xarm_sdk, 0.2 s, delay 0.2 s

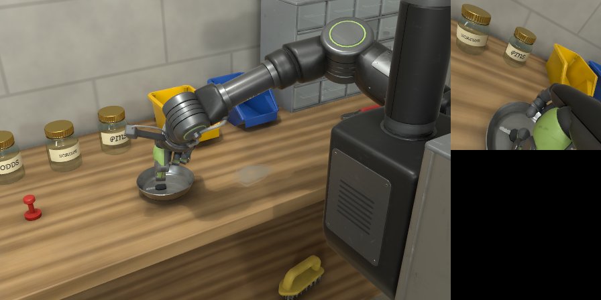R 498 179 42, 9 23 -97, 92 -38 0, 11, tips 19 32 98, 21 69 98, 6 50 70, -12 46 62, -26 44 57. Camera -329 476 575, 77 -42 -49, -49 -87 -2
arm.set_servo_cartesian([498.1, 178.7, 42.2, -179.7, -14.1, 67.4])
arm.set_gripper_position(114)
arm.move_thumb(19.0, 32.2, 97.6)
arm.move_index(20.9, 69.1, 97.8)
arm.move_middle(6.2, 50.0, 69.7)
arm.move_ring(-11.9, 46.4, 62.4)
arm.move_little(-25.5, 43.7, 57.0)

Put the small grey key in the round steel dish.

arm.set_servo_cartesian([468.1, 154.6, 109.3, -179.7, -14.1, 67.4])
arm.set_gripper_position(112)
arm.move_thumb(18.9, 32.3, 97.6)
arm.move_index(20.9, 68.1, 97.8)
arm.move_middle(6.3, 50.0, 69.8)
arm.move_ring(-11.9, 46.5, 63.0)
arm.move_little(-25.5, 43.6, 57.0)
